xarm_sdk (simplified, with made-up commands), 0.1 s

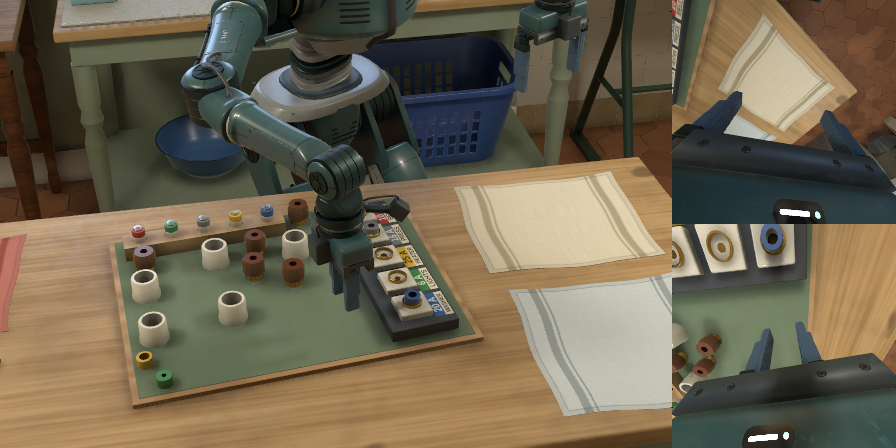R 578 -418 912, 1 5 -100, 98 -20 0, 32. L 475 75 1072, 0 0 -100, 0 100 0, 110. Base. Camera 1544 -1116 1849, -67 48 -56, 59 81 -2
right.set_servo_cartesian([577.6, -418.2, 912.0, -179.8, -2.7, 78.5])
right.set_gripper_position(251)
left.set_servo_cartesian([474.7, 74.7, 1072.4, -179.9, 0.0, -180.0])
left.set_gripper_position(850)
base.move(0.0, 0.0, 0.0)

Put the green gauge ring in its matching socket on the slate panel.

right.set_servo_cartesian([563.3, -464.8, 909.7, -180.0, -4.8, 56.9])
left.set_servo_cartesian([474.8, 74.8, 1072.3, -180.0, 0.0, -180.0])
base.move(-0.2, 0.0, 0.0)
